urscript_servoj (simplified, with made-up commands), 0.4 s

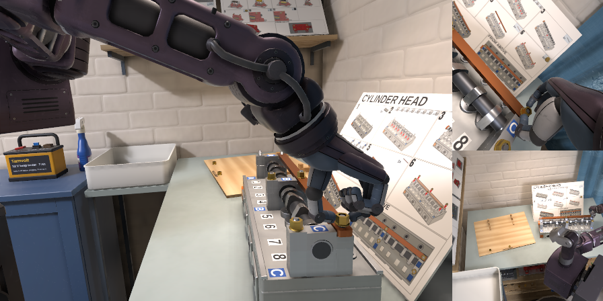R joints 77 127 -104 89 99 -29 -1, 158 -657 131, 0 0 -100, 77 -64 0, 8, tips 16 25 90, 15 53 92, 6 37 59, -8 34 53, -18 33 48. Torso joints 694. Base. Camera -168 -767 294, 73 65 -21, 65 -76 -5
servoj([1.3445, 2.2084, -1.8165, 1.5597, 1.7311, -0.5025, -0.0107])
rq_move(229)
set_thumb([0.016, 0.025, 0.090])
set_index([0.015, 0.053, 0.092])
set_middle([0.006, 0.037, 0.059])
set_ring([-0.008, 0.034, 0.053])
set_little([-0.018, 0.033, 0.048])
set_torso([0.694])
set_base([0.000, 0.000, 0.0000])

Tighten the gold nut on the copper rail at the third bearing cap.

servoj([1.3455, 2.2074, -1.8185, 1.5582, 1.7314, -0.5013, -0.0116])
rq_move(241)
set_thumb([0.005, 0.027, 0.090])
set_index([0.024, 0.049, 0.092])
set_ring([-0.008, 0.034, 0.052])
set_base([0.000, 0.000, 0.0001])
